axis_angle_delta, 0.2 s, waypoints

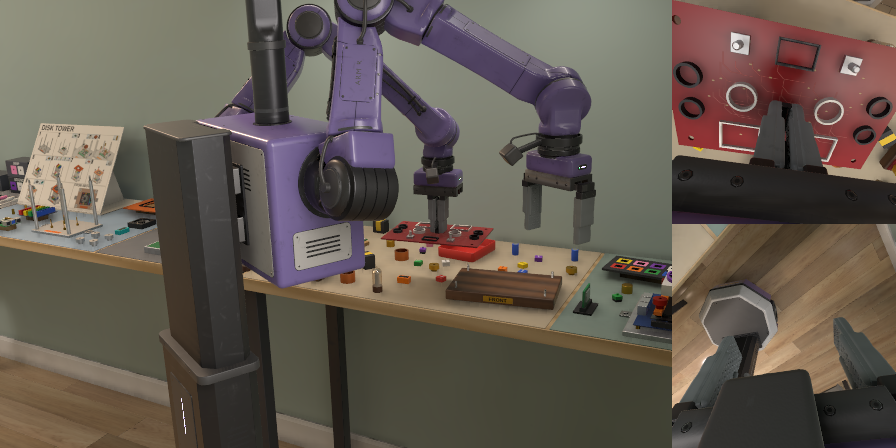R 363 -370 244, 0 0 -100, 0 -100 0, 94. L 444 39 141, 0 1 -100, -56 83 1, 8. Base. Camera -508 -1185 600, 48 83 -28, 86 -51 -5

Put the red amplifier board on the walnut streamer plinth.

right position: 0.0 0.0 0.0; rotation: 0.91 -0.41 0.07 0.1
left position: 0.1 -7.9 -0.3; rotation: -0.24 0.08 0.97 2.0; gripper: 0.0
base: 0.0 0.0 0.0
